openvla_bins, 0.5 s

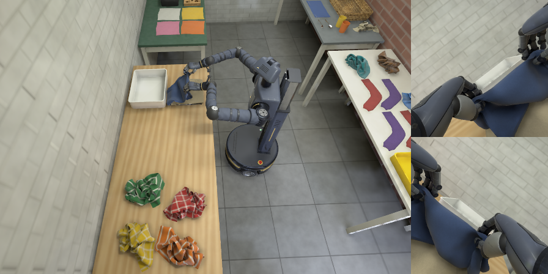R -155 -522 1857, -56 54 62, -80 -17 -58, 0, tips 17 46 121, 20 61 125, 4 60 125, -12 56 122, -28 56 109. L -147 -373 1763, -58 35 74, 81 39 45, 0, tips 17 -45 121, 22 -62 126, 3 -60 126, -12 -58 120, -28 -56 110. Base. Camera 1423, -1 -53 -85

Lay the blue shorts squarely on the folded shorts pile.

166 142 153 128 117 138 0 128 128 128 128 128 128 128 128 128 128 128 128 128 128 128 166 142 154 128 115 134 0 128 128 128 128 128 128 128 128 128 128 128 128 128 128 128 128 128 128
